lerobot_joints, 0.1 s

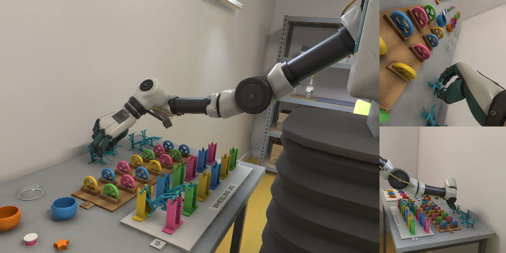R joints 45 2 36 -134 58 63, 660 -57 45, 51 -2 -86, 3 100 0, 18, tips 15 30 124, 24 64 125, 6 63 125, -10 40 66, -22 39 60. Torso joints 370. Base. Camera 103 555 359, 41 -87 -26, -89 -44 10
{"j1.pos": 45.3, "j2.pos": 1.8, "j3.pos": 35.8, "j4.pos": -133.9, "j5.pos": 58.3, "j6.pos": 62.7, "grip.pos": 19, "thumb_x.pos": 14.7, "thumb_y.pos": 29.9, "thumb_z.pos": 124.1, "index_x.pos": 23.6, "index_y.pos": 63.7, "index_z.pos": 125.2, "middle_x.pos": 6.2, "middle_y.pos": 63.2, "middle_z.pos": 125.4, "ring_x.pos": -9.8, "ring_y.pos": 40.0, "ring_z.pos": 66.2, "little_x.pos": -21.5, "little_y.pos": 38.6, "little_z.pos": 59.6, "t1.pos": 369.5, "forward.pos": 0.0, "left.pos": 0.0, "turn_left.pos": 0.0}

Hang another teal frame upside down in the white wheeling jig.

{"j1.pos": 46.8, "j2.pos": 1.6, "j3.pos": 30.5, "j4.pos": -132.3, "j5.pos": 55.5, "j6.pos": 59.4, "grip.pos": 12, "thumb_x.pos": 14.7, "thumb_y.pos": 33.2, "thumb_z.pos": 124.1, "index_x.pos": 23.6, "index_y.pos": 59.8, "index_z.pos": 125.2, "middle_x.pos": 6.2, "middle_y.pos": 58.3, "middle_z.pos": 125.4, "ring_x.pos": -9.8, "ring_y.pos": 40.0, "ring_z.pos": 65.7, "little_x.pos": -21.3, "little_y.pos": 38.5, "little_z.pos": 59.7, "t1.pos": 369.6, "forward.pos": 0.0, "left.pos": 0.1, "turn_left.pos": 0.0}
